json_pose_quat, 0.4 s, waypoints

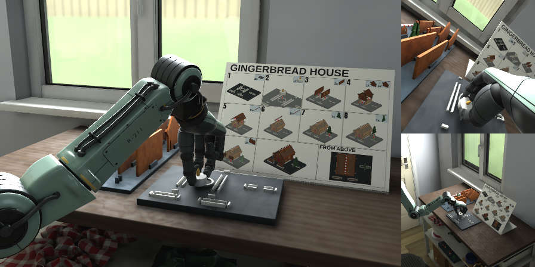R 569 -275 45, 6 0 -100, 99 -16 6, 29, tips 20 30 148, 31 78 150, 8 79 150, -13 49 71. Base. Camera -195 -501 351, 93 27 -26, 28 -96 2
{"arm": {"position": [0.569, -0.275, 0.045], "rotation": [0.019, 0.762, 0.648, 0.020], "gripper": 0.029, "thumb": [0.020, 0.030, 0.148], "index": [0.031, 0.078, 0.150], "middle": [0.008, 0.079, 0.150], "ring": [-0.013, 0.049, 0.071]}, "base": [0.000, 0.000, 0.000]}

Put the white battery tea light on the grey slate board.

{"arm": {"position": [0.580, -0.279, 0.053], "gripper": 0.015, "thumb": [0.021, 0.042, 0.146], "index": [0.030, 0.071, 0.148], "middle": [0.007, 0.073, 0.148], "ring": [-0.013, 0.050, 0.069]}}
